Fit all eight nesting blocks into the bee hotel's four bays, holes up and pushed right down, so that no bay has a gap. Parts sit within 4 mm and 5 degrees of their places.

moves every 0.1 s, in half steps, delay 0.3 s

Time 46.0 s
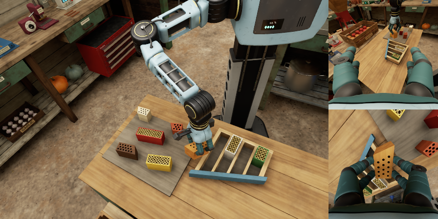C549 R512666346499600500457500590035t519475630i519526631m481526631r481475631e475592412 L624619324407536496501512599112t519566631i519434631m481434631r481566631e693627396

R525512488500454500500
R521520492
R512522498
R506516500
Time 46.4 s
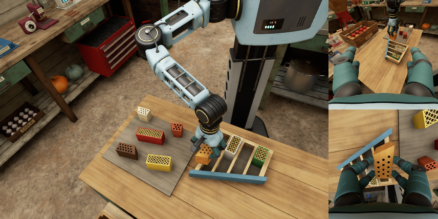C549 R519667343500600500425500566035t519475630i519526631m481526631r481475631e478593405 L624619324407536496501512599112t519566631i519434631m481434631r481566631e693627396

R501508502
R501504502
hold
hold
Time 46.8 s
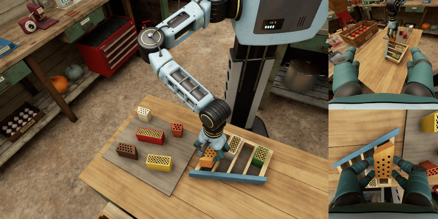C549 R522670342500600500419499559035t519475630i519526631m481526631r481475631e480594403 L624619324407536496501512599112t519566631i519434631m481434631r481566631e693627396

R499498503498498501500
hold
hold
R503510503502498499500
R503522503503496497500
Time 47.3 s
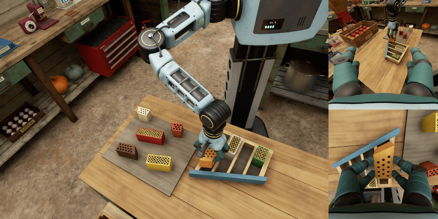C549 R522671342500600500419500559035t519475630i519526631m481526631r481475631e480594403 L624619324407536496501512599112t519566631i519434631m481434631r481566631e693627396

R503532503
R501532502
R499532503
R501530502
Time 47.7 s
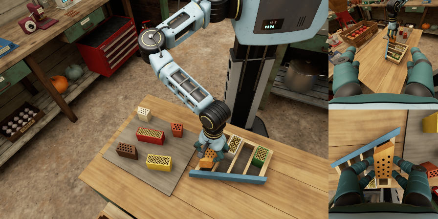C549 R522673342500600501418500557035t519475630i519526631m481526631r481475631e480595402 L624619325407536496501512599112t519566631i519434631m481434631r481566631e693627396

R501534502
R500538500
R497536499
R498532501
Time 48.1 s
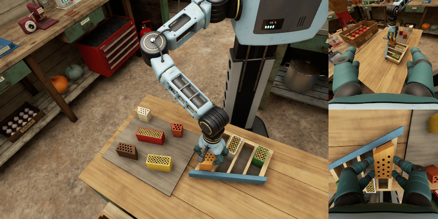C549 R522679342501600501418500557035t519475630i519526631m481526631r481475631e482597401 L624619324407536496501512599112t519566631i519434631m481434631r481566631e693627396

R501522502
hold
hold
hold
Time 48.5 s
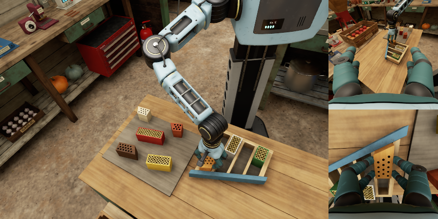C549 R521685341501600501418500557035t519475630i519526631m481526631r481475631e483600400 L624619324407536496501512599112t519566631i519434631m481434631r481566631e693627396

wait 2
R501500502t500507499i500488497m500488497r500511497
Rt500502500i500496499m500496499r500504499
Rt500499500i500501500m500501500r500499500
Rt500497500i500503500m500503500r500497500
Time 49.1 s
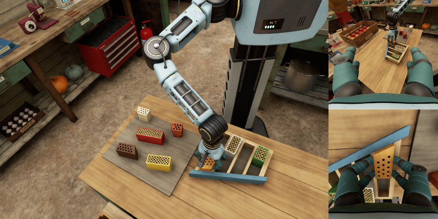C549 R521687341501600501418500557035t519475630i519526631m481526631r481475631e483601400 L624619324407536496501512599112t519566631i519434631m481434631r481566631e693627396

Rt500497500i500504500m500504500r500497500
Rr500497500
Rm500502500
Rt500499500
Rt500498500r500499500
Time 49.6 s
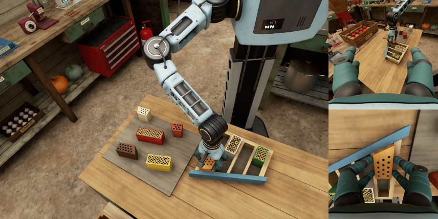C549 R521687341501600501418500557041t519472631i519529631m481529631r481472631e483601400 L624619324407536496501512599112t519566631i519434631m481434631r481566631e693627396

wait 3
R501482502t500494500i500506500m500506500r500494500
R500462504t500491500i500509500m500509500r500491500
R490436512499506503500i500508500
R480424527496516506500t500496500
R460438552489538511500
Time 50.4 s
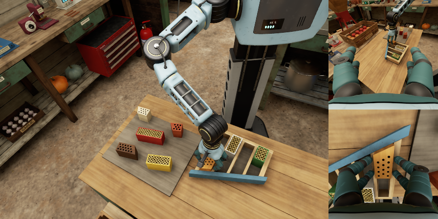C549 R522686341501600501418500557046t519469631i519531631m481531631r481469631e483600400 L624619324407536496501512599112t519566631i519434631m481434631r481566631e693627396

R442462573483560517500
R432482590481574522500
R430492596484578525500
R430496597487578528500
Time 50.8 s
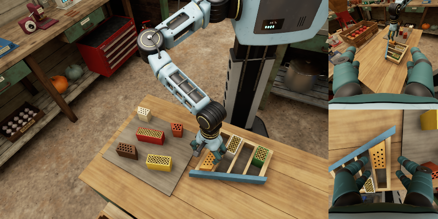C549 R519676344499600499421500562061t519461631i519538631m481538631r481462631e478595406 L624619324407536497501512599112t519566631i519434631m481434631r481566631e693627396

R430496597491578531500
R432496597495578532500
R435498593498578533500
R442506584501572532500
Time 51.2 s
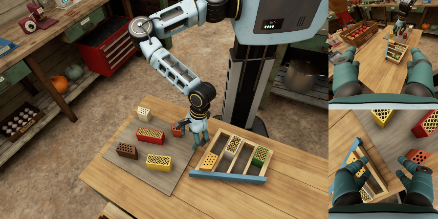C549 R505673361481598492460500592062t519461631i519539631m481539631r481461631e471592422 L624619325407536497501512599112t519566631i519434631m481434631r481566631e693627396

R452514570502564527500
R467526547503542518500
R481534529
R492528514
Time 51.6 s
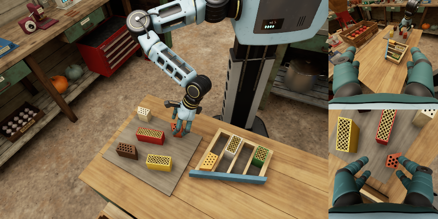C549 R493672377461592502506500600062t519461631i519539631m481539631r481461631e469591430 L624619325407536497501512599112t519566631i519434631m481434631r481566631e693627396

R498516507
hold
hold
R501498502
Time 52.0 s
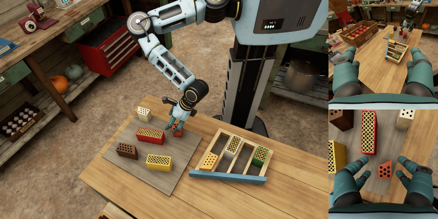C549 R488677383455589511524500597062t519461631i519539631m481539631r481461631e469592429 L624619324407536496501512599112t519566631i519434631m481434631r481566631e693627396

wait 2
R501514504
R502528506500502500500
R502534506
R502530506
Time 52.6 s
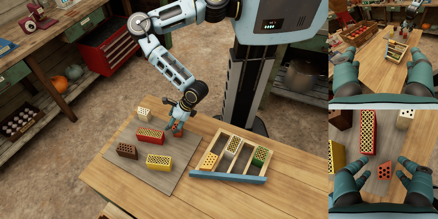C549 R488678384455589511524500597062t519461631i519539631m481539631r481461631e469593429 L624619324407536496501512599112t519566631i519434631m481434631r481566631e693627396

R501518504
hold
R501502502
hold
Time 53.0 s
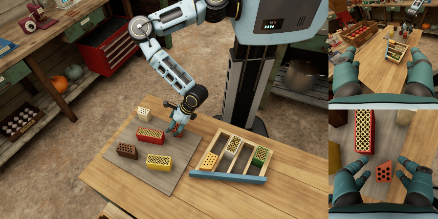C549 R488684384455589512525500597062t519461631i519539631m481539631r481461631e470594427 L624619324407536496501512599112t519566631i519434631m481434631r481566631e693627396

hold
R501500502t500506500i500494500m500494500r500506500
R501502502t500512500i500488500m500488500r500512500
Rt500512500i500488500m500488500r500512500
Rt500512500i500488500m500488500r500512500
Rt500508500i500491500m500492500r500508500
